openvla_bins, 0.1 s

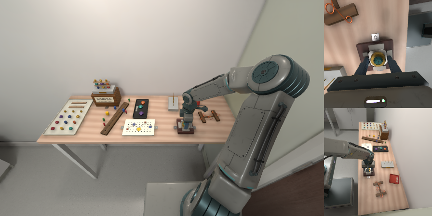R 147 96 811, 0 69 72, -5 72 -69, 55. Head 0 46. Camera 695, 0 -70 -72

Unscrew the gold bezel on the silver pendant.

127 128 128 128 157 158 128 128 128
